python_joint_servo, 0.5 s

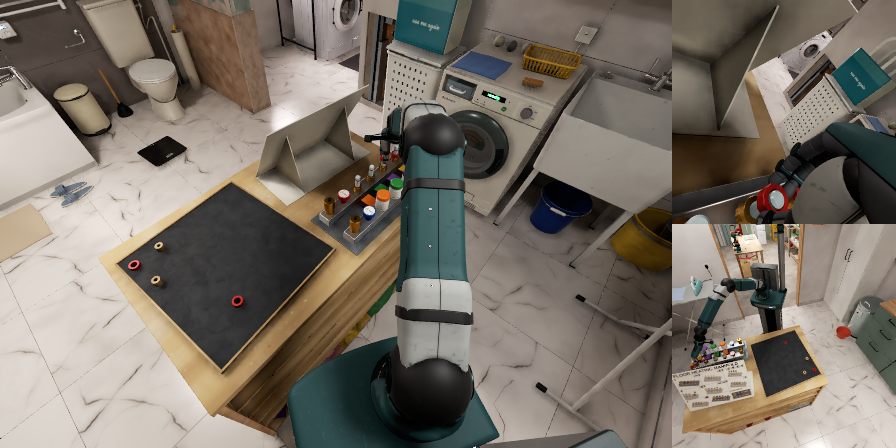R joints 23 55 69 19 0, 740 -266 108, 1 0 -100, 92 -38 1, 23, tips 16 27 124, 24 64 125, 6 65 125. Torso joints 713. Base. Head -18 52. Camera 12 149 778, 59 -19 -79, -31 -95 0
arm.servo_j([0.393, 0.958, 1.197, 0.335, 0.001])
arm.gripper.move(0.023)
arm.move_thumb(0.016, 0.027, 0.124)
arm.move_index(0.024, 0.064, 0.125)
arm.move_middle(0.006, 0.065, 0.125)
torso.move(0.713)
base.move(0.000, 0.000, 0.000)
head.move(-0.317, 0.904)

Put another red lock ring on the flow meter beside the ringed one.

arm.servo_j([0.394, 0.981, 1.198, 0.312, 0.000])
arm.gripper.move(0.008)
arm.move_thumb(0.018, 0.043, 0.119)
arm.move_index(0.023, 0.055, 0.123)
arm.move_middle(0.006, 0.056, 0.122)
